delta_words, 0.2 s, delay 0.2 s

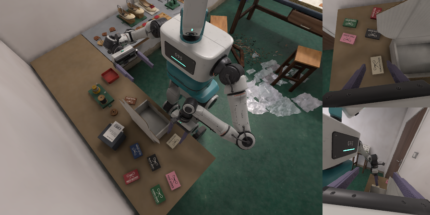R -134 639 549, 71 16 -69, -68 -13 -72, 128. L 32 906 288, -27 92 -28, -72 0 69, 79. Base. Camera 990, -5 88 47, 100 5 0

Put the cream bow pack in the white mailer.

R right 0 L left 1 down 11 away 3 tipaway 1 B500500500
